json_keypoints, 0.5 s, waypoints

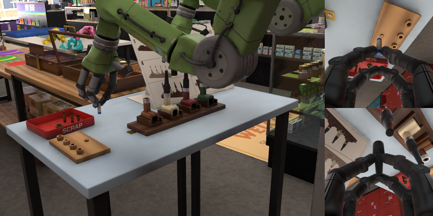R 542 -58 184, 24 24 -94, -71 70 0, 7, tips 19 -11 146, 18 12 146, -18 5 145, -18 -5 145. L 472 278 140, 34 11 -93, -28 96 1, 4, tips 18 10 146, 18 -10 146, -18 -5 146, -18 6 146. Base. Camera -317 713 401, 72 -61 -32, -66 -75 -3
{"right": {"points": [512.2, -86.4, 297.0, 551.2, -67.3, 184.3, 531.9, -48.1, 184.2], "thumb": [18.6, -11.2, 146.3], "index": [18.4, 12.0, 146.3], "middle": [-18.4, 5.1, 145.4], "ring": [-18.4, -5.0, 145.3]}, "left": {"points": [430.6, 264.9, 251.7, 468.7, 289.2, 139.9, 475.3, 266.2, 139.7], "thumb": [18.2, 9.8, 145.8], "index": [18.4, -10.1, 145.7], "middle": [-18.4, -5.0, 145.6], "ring": [-18.4, 6.0, 145.5]}, "base": [0.0, 0.0, 0.000]}

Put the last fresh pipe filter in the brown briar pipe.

{"right": {"points": [512.5, -86.4, 297.0, 549.0, -64.6, 184.3, 534.8, -50.5, 184.2], "thumb": [18.5, 4.5, 138.8], "index": [18.4, -13.1, 134.1], "middle": [-18.4, -15.3, 134.0], "ring": [-18.4, 15.5, 133.9]}, "left": {"points": [450.5, 156.7, 258.4, 493.7, 168.4, 146.6, 494.5, 148.4, 146.6], "thumb": [18.2, -1.2, 141.8], "index": [18.4, 4.4, 139.5], "middle": [-18.4, 8.7, 138.7], "ring": [-18.4, -7.7, 138.6]}, "base": [0.1, 0.0, 0.000]}
